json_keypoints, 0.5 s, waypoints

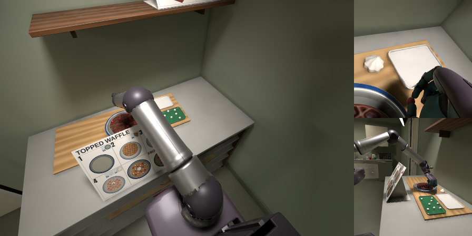R 727 6 69, 1 0 -100, 42 -91 0, 3, tips 18 33 106, 18 58 108, 7 44 68, -10 41 61, -22 40 55. Base. Camera 11 117 808, 56 -32 -76, -49 -87 0
{"arm": {"points": [725.9, 6.1, 188.9, 722.0, 16.5, 68.9, 731.4, -4.1, 68.9], "thumb": [17.5, 33.4, 106.2], "index": [18.3, 58.5, 107.8], "middle": [6.8, 43.8, 68.4], "ring": [-10.2, 40.9, 60.7], "little": [-21.6, 40.4, 54.6]}, "base": [0.0, 0.0, 0.000]}

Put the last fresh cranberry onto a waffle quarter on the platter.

{"arm": {"points": [705.6, 132.6, 188.9, 703.3, 142.5, 68.9, 708.3, 122.6, 68.9], "thumb": [17.6, 35.4, 104.8], "index": [18.5, 57.3, 106.2], "middle": [6.7, 43.8, 69.0], "ring": [-10.4, 41.3, 60.8], "little": [-21.1, 40.3, 54.5]}, "base": [0.0, 0.2, 0.000]}
